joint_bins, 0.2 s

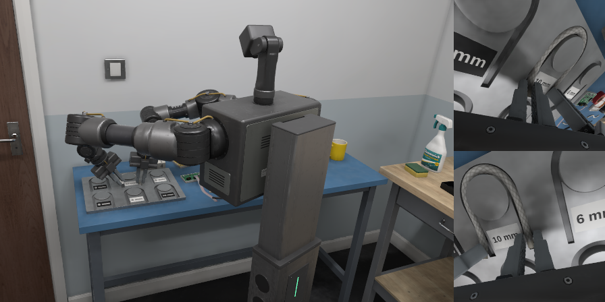R joints 87 -23 -111 44 -65 7 6, 572 133 29, 12 11 -99, -42 -89 -15, 13. L joints 86 30 -109 64 -55 36 -45, 601 209 34, -14 -53 -83, 10 -85 52, 8. Torso joints 761. Base. Camera -722 876 810, 67 -63 -39, -67 -74 6

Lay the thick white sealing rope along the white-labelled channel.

129 142 135 151 137 119 127 30 128 128 128 128 128 128 128 0 128 128 128 128
